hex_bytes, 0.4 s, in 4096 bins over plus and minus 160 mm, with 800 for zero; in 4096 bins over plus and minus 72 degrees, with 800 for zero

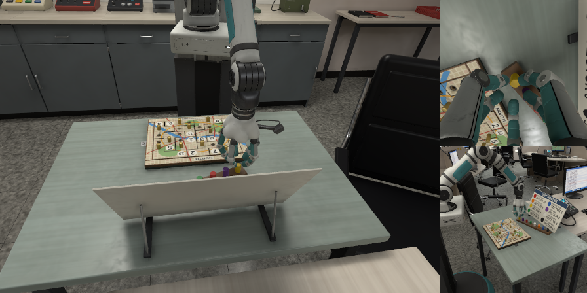R 72 503 590, -1 100 0, -89 0 -46, 34, tips 0 -25 146, 24 -8 147, 15 20 147, -15 20 147, -24 -7 147. Base. Camera 568, 2 62 79, 100 -4 0

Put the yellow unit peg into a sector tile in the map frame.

8367F0823800800800C80800800800800800800800800800800800800800800800800800800
